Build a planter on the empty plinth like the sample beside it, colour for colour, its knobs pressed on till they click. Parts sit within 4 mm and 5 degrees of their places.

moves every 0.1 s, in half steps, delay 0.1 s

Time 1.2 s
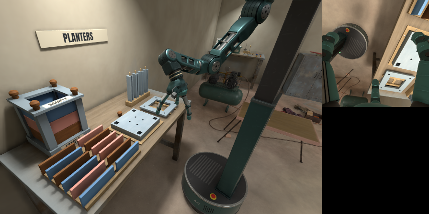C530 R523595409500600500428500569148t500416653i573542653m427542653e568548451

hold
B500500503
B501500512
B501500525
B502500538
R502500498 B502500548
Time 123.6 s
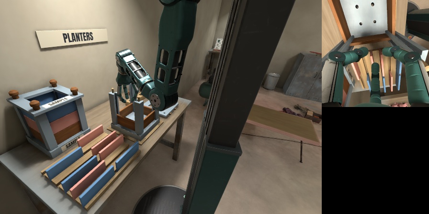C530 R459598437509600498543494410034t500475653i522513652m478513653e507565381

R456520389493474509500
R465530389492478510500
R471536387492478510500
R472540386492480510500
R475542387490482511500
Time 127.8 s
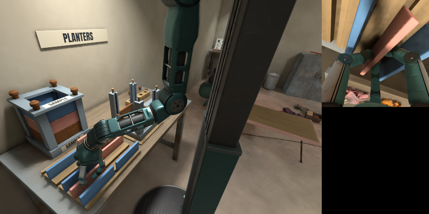C530 R434642349487596476587500451025t500486653i521512653m479512652e515565377

Rt500509498i498499500
Rt500512496i497498500m502499501
Rt500513494i496498499m504498500
Rt500513492i495497499m505497500
Rt500514490i494496498m506497499
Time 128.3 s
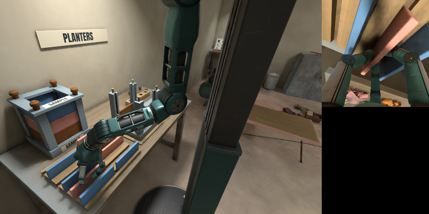C530 R434642349487596476587500451024t500489654i521512653m479512654e515565377

hold
hold
hold
R500480500
R499458503
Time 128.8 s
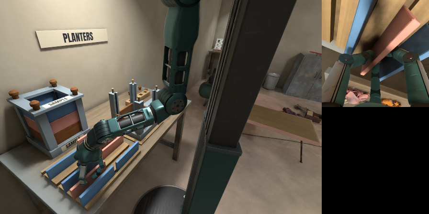C530 R434642349487596476587499451023t500489652i521512653m479512654e515565377

R503438517505508497500
R509426534509520492500
R516424558512534488500
R521424578512544486500
R522428592512550486500
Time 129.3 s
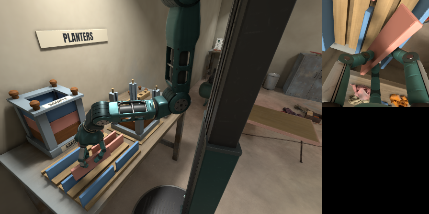C530 R437624359489598485576498436023t500489652i521512653m479512654e518565378

R520432597511554487500
R518434601508556490500
R516436602508556493500
R517438604507556496500
R519436603504556500500
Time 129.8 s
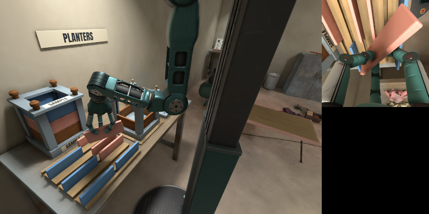C530 R442606386493600496535499406023t500489652i521512653m479512654e516565376

R519436603504556502500
R517438604503556505500
R517438604505556509500
R519438603505554513500
R522442601506552518500
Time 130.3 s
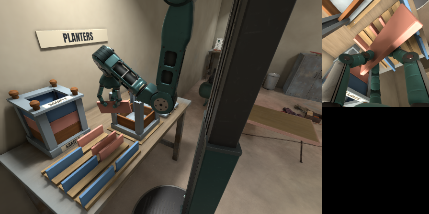C530 R447588414487599503484501401023t500489652i521512653m479512654e507565377

R524448595506548518500
R527462582506538515500
R528478567506526510500
R525490550
R519496535503504501500
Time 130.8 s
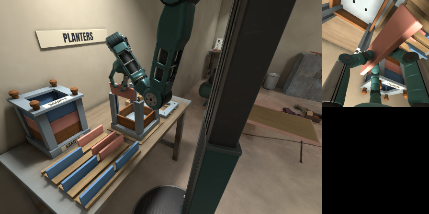C530 R454578436476596513451500413023t500489652i521512653m479512654e501564383

R509500520
hold
hold
hold
hold
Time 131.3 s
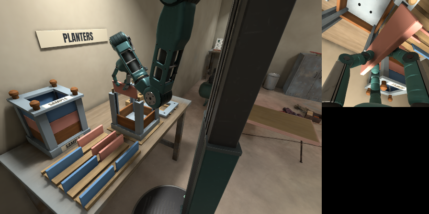C530 R455578440476596514451500413023t500489652i521512653m479512654e501564385

R502500499498500501500
R501502497496498505500
R499504494494498510500
R500508496
R500508500499500503500
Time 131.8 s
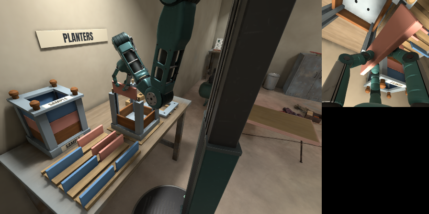C530 R455579439472595511452495413023t500489652i521512653m479512654e503564384

R500510500
R499512498
R500512500
R500512500
R502508499
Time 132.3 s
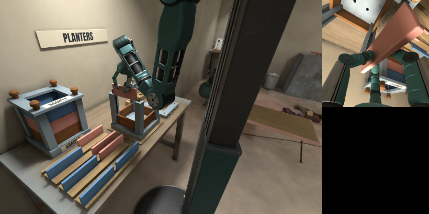C530 R455582439471595511452495413023t500489652i521512653m479512655e504564383

hold
hold
R500498500
R500482500
R500466500
R500474500
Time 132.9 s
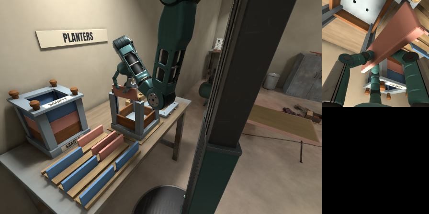C530 R455581439471595511452495413023t500489652i521512653m479512655e504564383

R500490500
hold
hold
hold
R499502503500498507500
R500506504501498513500
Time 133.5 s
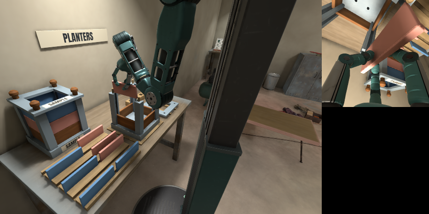C530 R455578439471595511452495413023t500489652i521512653m479512655e502564385

R500508504502498511500
R500508500
R500510500
R500512500
R500512500
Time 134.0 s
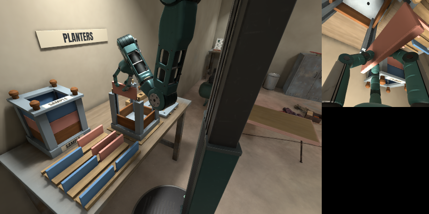C530 R455580439465593511454493412023t500489652i521512653m479512655e506565382

R500510500
R500508500
hold
hold
R500518500
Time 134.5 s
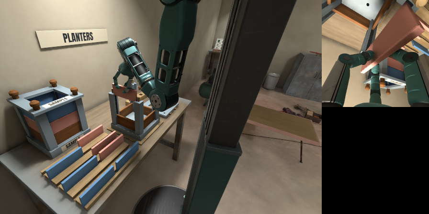C530 R455582439465593511453492412023t500489652i521512653m479512655e507565381

R503536501
R503552501
R503564501
R502572499
R500574500
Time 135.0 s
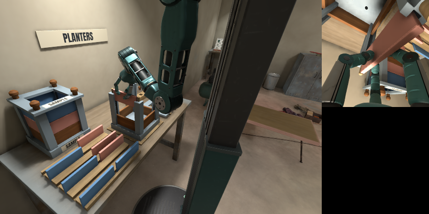C530 R455593440465593511454492412023t500489652i521512653m479512654e512565377

R500572500
R500566500
R500552500
R500538500
R500526500
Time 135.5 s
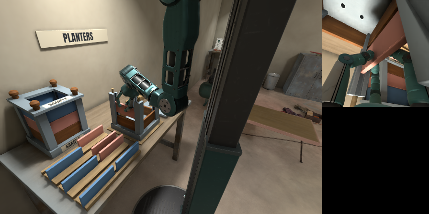C530 R456612440465593511454492412023t500489652i521512653m479512654e515565373

R500516500
R500508500
hold
hold
Rt500500501i500500499m500500499
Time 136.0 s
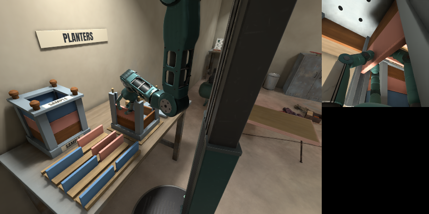C530 R456616440464593511453493412023t500489652i521512653m479512654e516565373

R499502498t500501500i500500501m501500500
R497502495t500499500i501501500m499500500
R495500491t500500499i502501500m498501500
R496482493t500499499i502501500m498501500
R497462495499498498500t500498499i503502500m497502500
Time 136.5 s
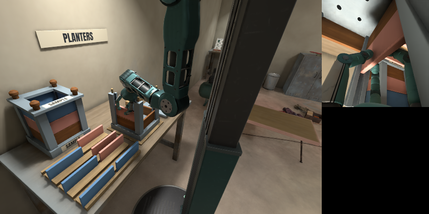C530 R455615439465593511453493412027t500486653i522513653m478513654e516565373

R490450487496488486500t500489499i505503499m496502499
R480454474494478471500t500488499i502501499m499500499
R468478449494468459500i499500499m502499499
R457510423494460455500t500497501i497498500
R461540407498462464500t500501501i497498500m502499499
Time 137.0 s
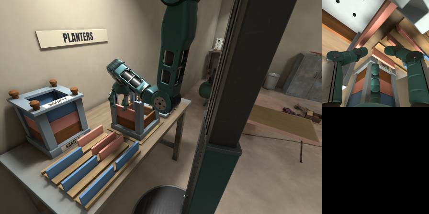C530 R450606430486599503470499405039t500473652i525514653m476514653e509565378

R472558401498468478500m501499499
R485570400497476490500
R494574406497480499500
R498570422498484504500
R498560441498488504500
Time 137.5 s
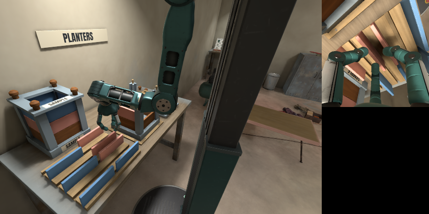C530 R445624404502600501496501400035t500475653i523513653m478513652e508565377

R498552464497492502500
R498542485498496501500
R498522497
R500506500
hold
